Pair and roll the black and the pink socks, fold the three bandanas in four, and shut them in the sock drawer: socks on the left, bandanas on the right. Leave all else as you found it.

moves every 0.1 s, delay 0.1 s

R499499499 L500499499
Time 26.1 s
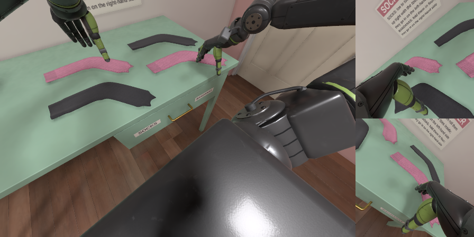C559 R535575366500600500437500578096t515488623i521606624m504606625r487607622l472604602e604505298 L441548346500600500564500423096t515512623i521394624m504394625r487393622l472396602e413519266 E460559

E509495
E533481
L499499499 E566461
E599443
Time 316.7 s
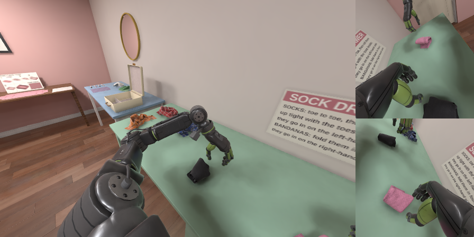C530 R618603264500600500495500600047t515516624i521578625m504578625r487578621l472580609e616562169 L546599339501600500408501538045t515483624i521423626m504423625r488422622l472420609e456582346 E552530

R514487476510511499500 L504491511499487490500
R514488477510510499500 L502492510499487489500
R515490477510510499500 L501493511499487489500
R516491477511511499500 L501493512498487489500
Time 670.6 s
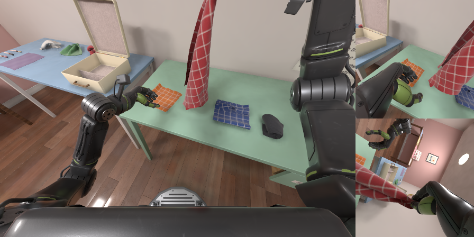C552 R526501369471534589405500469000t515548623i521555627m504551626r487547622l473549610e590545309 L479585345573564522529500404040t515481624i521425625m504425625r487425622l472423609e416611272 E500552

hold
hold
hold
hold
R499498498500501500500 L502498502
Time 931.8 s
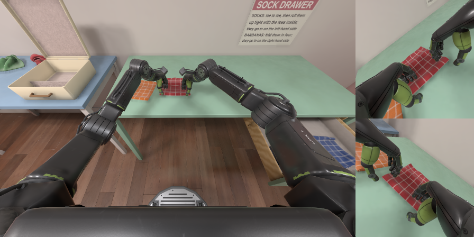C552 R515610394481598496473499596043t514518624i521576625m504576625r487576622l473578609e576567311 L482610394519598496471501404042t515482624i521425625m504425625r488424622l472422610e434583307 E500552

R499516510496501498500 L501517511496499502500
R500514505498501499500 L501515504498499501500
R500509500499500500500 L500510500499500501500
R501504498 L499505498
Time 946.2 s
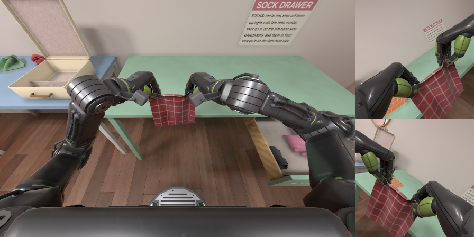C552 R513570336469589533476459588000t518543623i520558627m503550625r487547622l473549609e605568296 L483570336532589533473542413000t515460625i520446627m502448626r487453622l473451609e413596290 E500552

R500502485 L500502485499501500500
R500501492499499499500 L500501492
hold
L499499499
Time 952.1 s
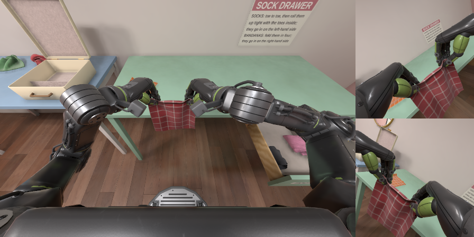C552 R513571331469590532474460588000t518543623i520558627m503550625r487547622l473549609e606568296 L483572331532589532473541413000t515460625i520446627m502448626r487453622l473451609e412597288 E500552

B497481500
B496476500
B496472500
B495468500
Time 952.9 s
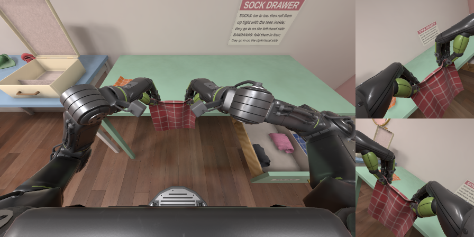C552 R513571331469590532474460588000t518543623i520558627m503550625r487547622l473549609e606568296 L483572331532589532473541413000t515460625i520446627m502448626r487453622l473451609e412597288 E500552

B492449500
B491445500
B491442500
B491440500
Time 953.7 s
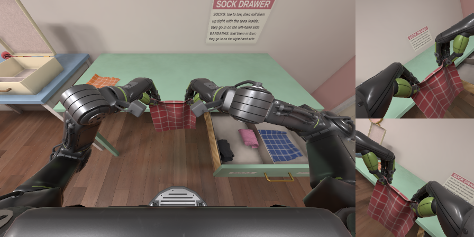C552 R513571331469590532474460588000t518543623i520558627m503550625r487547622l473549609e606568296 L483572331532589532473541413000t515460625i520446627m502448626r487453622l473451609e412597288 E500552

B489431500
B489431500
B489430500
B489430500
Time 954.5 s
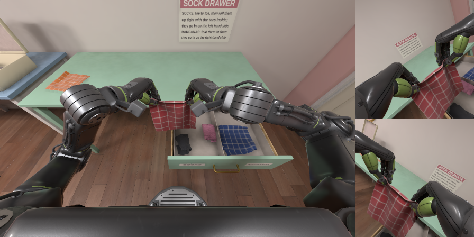C552 R513571331469590532474460588000t518543623i520558627m503550625r487547622l473549609e606568296 L483572331532589532473541413000t515460625i520446627m502448626r487453622l473451609e412597288 E500552

B490434500
B490436500
B490438500
B490440500
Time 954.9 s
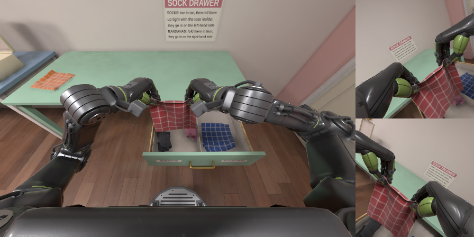C552 R513571331469589532474460588000t518543623i520558627m503550625r487547622l473549609e605568296 L483572331532589532473541413000t515460625i520446627m502448626r487453622l473451609e411597288 E500552

B491442500
B491445500
B492449500
B493452500
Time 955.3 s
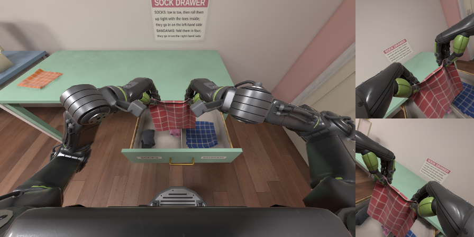C552 R513571331469589532474460588000t518543623i520558627m503550625r487547622l473549609e605568296 L483572331532589532473541413000t515460625i520446627m502448626r487453622l473451609e411597288 E500552

B493455500
B493459500
B494464500
B495468500
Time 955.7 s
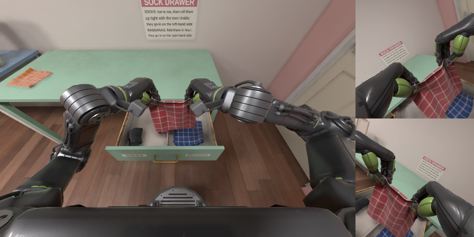C552 R513571331469589532474460588000t518543623i520558627m503550625r487547622l473549609e605568296 L483572331532589532473541413000t515460625i520446627m502448626r487453622l473451609e411597288 E500552

B496472500
B496476500
B497480500
B498485500
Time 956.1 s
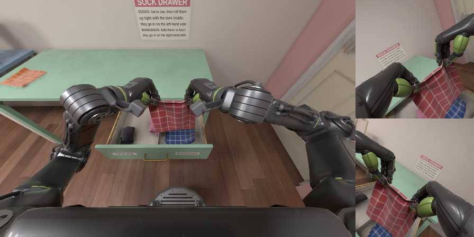C552 R513571331469589532474460588000t518543623i520558627m503550625r487547622l473549609e605568296 L483572331532589532473541413000t515460625i520446627m502448626r487453622l473451609e411597288 E500552

B498490500
B499495500
hold
hold
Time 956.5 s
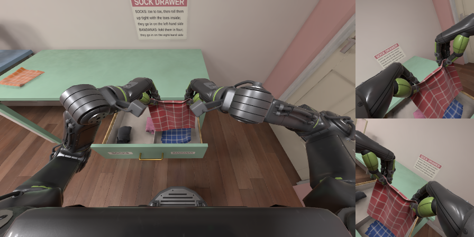C552 R513571331469589532474460588000t518543623i520558627m503550625r487547622l473549609e605568296 L483572331532589532473541413000t515460625i520446627m502448626r487453622l473451609e411597288 E500552

hold
hold
hold
hold
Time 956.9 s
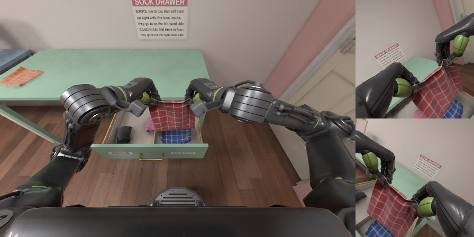C552 R513571331469590532474460588000t518543623i520558627m503550625r487547622l473549609e606568296 L483572331532589532473541413000t515460625i520446627m502448626r487453622l473451609e412597288 E500552

hold
hold
hold
hold
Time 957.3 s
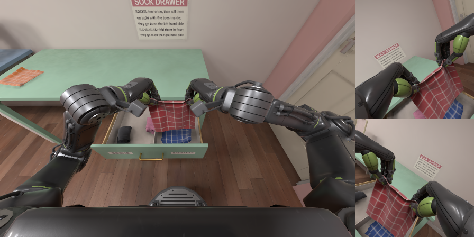C552 R513571331469590532474460588000t518543623i520558627m503550625r487547622l473549609e606568296 L483572331532589532473541413000t515460625i520446627m502448626r487453622l473451609e412597288 E500552

hold
hold
hold
hold
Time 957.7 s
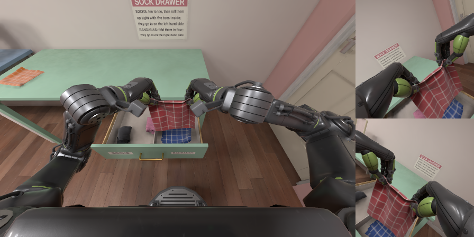C552 R513571331469590532474460588000t518543623i520558627m503550625r487547622l473549609e606568296 L483572331532589532473541413000t515460625i520446627m502448626r487453622l473451609e412597288 E500552

hold
hold
hold
hold
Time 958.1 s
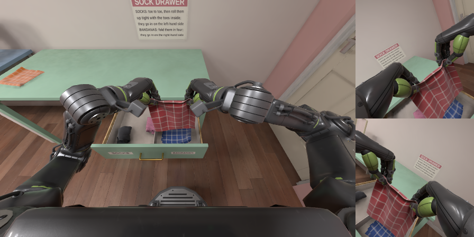C552 R513571331469590532474460588000t518543623i520558627m503550625r487547622l473549609e606568296 L483572331532589532473541413000t515460625i520446627m502448626r487453622l473451609e412597288 E500552

hold
R500503499 L500503499
R501507499 L501508500499500500500
R502514500499500500500 L502513500
R503519500498500499500 L503518500499500501500
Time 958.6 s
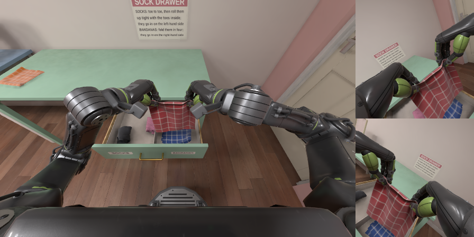C552 R513574331469590532474460588000t518543623i520558627m503550625r487547622l473549609e606569295 L483574331532589531473540413000t515460625i520446627m502448626r487453622l473451609e412598287 E500552

R503521500498500499500 L503521500498500501500
R503521500498500500500 L503521500498500501500
R503522500498500500500 L503521501498500501500
R503521500 L503521501
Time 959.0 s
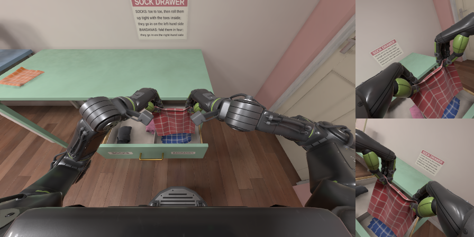C552 R515584332470591529474463589000t518543623i520558627m503550625r487547622l473549609e608573291 L484584332531591528472537411000t515460625i520446627m502448626r487453622l473451609e411602281 E500552

R503521500499500499500 L502521500499500500500
R502521500498500499500 L502522499498500501500
R501521500497499499500 L502521500498500501500
R501521500e504504493 L501521500497500501500
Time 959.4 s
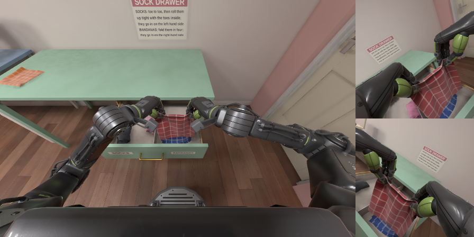C552 R516594332471592526473466590000t518543623i520557627m503550625r487547622l473549609e610578287 L486594332530592526472534410000t515460625i520446627m502448626r487453622l473451609e410606275 E500552

R501522499497500499500 L500522500497500501500
R501521498497500499500 L500521499497500501500
R500521498497499499500 L500521498497500501500
R500521499497499499500 L500521499497501501500
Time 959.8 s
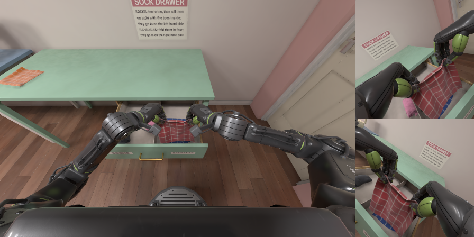C552 R516604332472593522472470591000t518543623i520558627m503550625r487547622l473549609e611581284 L486604332528593521471530409000t515460625i520446627m502448626r487453622l473451609e409609270 E500552

R500521499497500499500 L500522499497501501500
R499521499497500499500 L500521499497500501500
R499521501497500499500 L500521501497500501500
R500521503496500499500 L500520504496501501500
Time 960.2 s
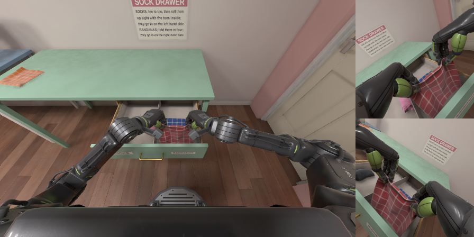C552 R516614332473595517471475592000t518543623i520557627m503550625r487547622l473549609e610584282 L486614332527595517470525408000t515460625i520446627m502448626r487453622l473451609e409611266 E500552

R500519507495500499500 L500519507495500502500
R500517511495499498500 L500518511495500502500
R500516514495499498500 L500517514495500502500
R500516515495500498500e493498509 L500516515495500502500
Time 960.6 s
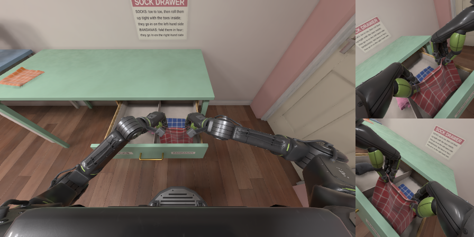C552 R516621335475596511470482594000t518543623i520557627m503550625r487547622l473549609e609586283 L486622335525596510469518407000t515460625i520446627m502448626r487453622l473451609e410611266 E500552

R499515515495500498500e492498510 L500515515495500502500
R499515515495500498500e491499510 L500515515494500501500
R500515515495500498500 L500514515495500501500
R500515515495500498500 L500514516495501502500
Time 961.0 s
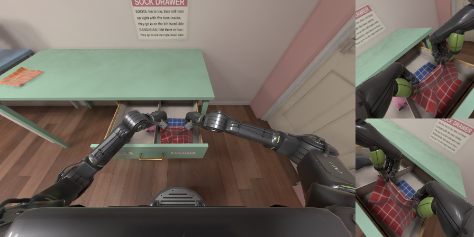C552 R516630342478598502469491595000t518543623i520557627m503551625r487547622l473549609e605585287 L486630342522597501468508405000t515460625i520446627m502449626r487453622l473451609e413610271 E500552

R500514516495500498500 L500514516495501502500
R500514516495499498500 L500515516495500502500
R500515516495499498500 L499515516496500502500
R499515516495499498500 L500514516496501502500
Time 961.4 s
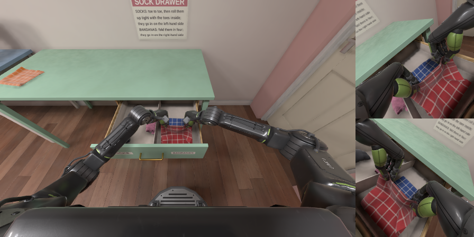C552 R516637349481598493468500595000t518544623i520557627m503550625r487547622l473549609e601586291 L486637349519598493467500405000t516460625i520446627m502449626r487453622l473451609e417609276 E500552

R499514516495500498500 L500514516495501503500
R500514516496500498500 L500513516495500503500
R500514517496499498500 L500514517495500502500
R500514517495499497500 L500514517495501502500
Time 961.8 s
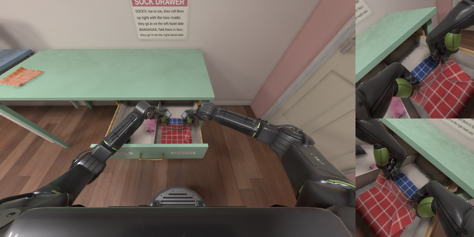C552 R516644356484598486468509594000t518544623i520557627m503550625r487547622l473549609e595586295 L486644356515598485467491406000t516460625i520446627m502449626r487453622l473451609e422607282 E500552

R500513517495499497500 L500513517495501502500
R500513517495500498500 L500513517496501502500
R500513517495500498500 L500513517496500503500
R500513517496500497500 L500513517495500503500
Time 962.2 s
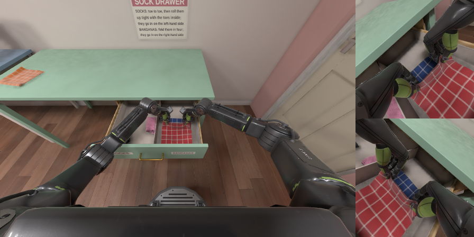C552 R516650364487596477467518593000t518544623i520558627m503550625r487547622l473549609e586586299 L486651364512597477466483408000t516460625i520446627m502449626r487453622l473451609e428604289 E500552

R500513518496500497500 L500513518495500502500
R500513517495500498500 L500512517495500502500
R500509513496500499500 L500509513496500502500
R500505508498500499500 L500505508
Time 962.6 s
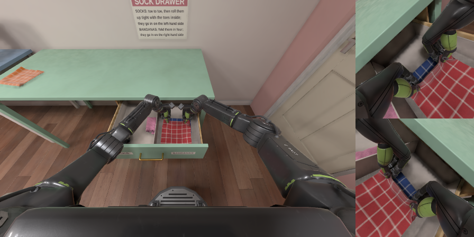C552 R516657371490595469467526591000t518544623i520558627m503550625r487547622l473549609e574586304 L486656371509595469466474410000t516460625i520446627m502449626r487453622l473451609e437599296 E500552

R500502503
L499499500
L499499499500500500500
hold
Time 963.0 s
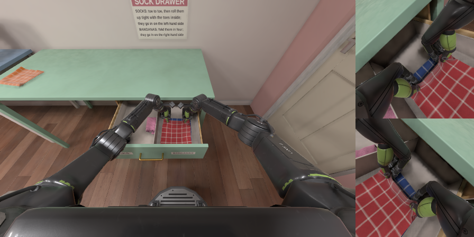C552 R516658373491594468468527591000t518544623i520557627m503550625r487547622l473549609e570585305 L486658373508595468466473410000t516460625i520446627m502449626r487453622l473451609e440597299 E500552

hold
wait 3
R500499499t501526487i500478491m501493496r500501500 L500499499501500500500t504466483i499522490m503510494r500499500
R500500500501500500500t500514494i500486495m501499498r500505500l499505500 L501500500502499500500t502478491i500513495m502505497r500496500l499497500
R499500501503500501500t498499500i502496498m501505500r500511501l499509500 L501500501503499499500t500497497i501499499m501496498r500493500l499493500
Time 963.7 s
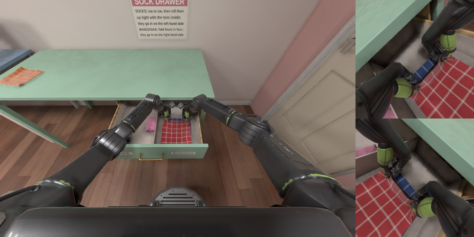C552 R516658373491594468468527591000t517544623i519558627m503550625r487547622l473549609e570585305 L486658373508595469466473410000t516459625i520445627m503448626r487453622l473451609e440597299 E500552

R498500502504501501500t498491502i502501499m501509501r500510500l499513501 L502500502503499498500t498503499m500496499r500493500l499490501
R498501502504501501500t497488502i502504499m500510501r500507499l500508500 L502501502504499498500t498510499i499494498m500490499r500489500l500489500
R497501502504501502500t498488501i501505499m500508501r500506499l500506500 L502501501505499499500i499495498m500493500r500493500l501494500
R498501502505501502500t499492500i500506500m500506500r500507500l501506499 L501501502505499499500t499510500i499491499m500492500r500491500l501494499
